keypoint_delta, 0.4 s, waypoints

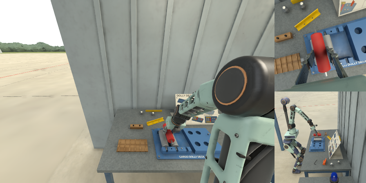R 231 547 493, -1 92 39, 100 1 0, 46. Base. Camera 664, 0 41 91, 100 0 0

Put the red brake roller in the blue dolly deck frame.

R590524506509501499491501499
